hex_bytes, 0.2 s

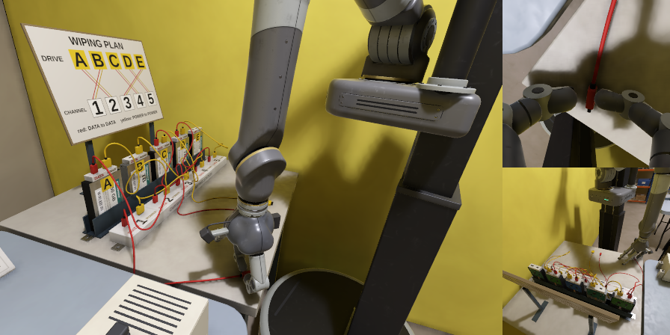R 20 439 419, -1 100 2, -38 -2 92, 17, tips 0 -21 158, 30 125 157, 0 19 160, -30 124 157. Base. Camera 454, 3 39 92, 100 -8 0

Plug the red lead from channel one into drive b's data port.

8028268027C37EB81CE3A800800800800800800800800800800800800800800800
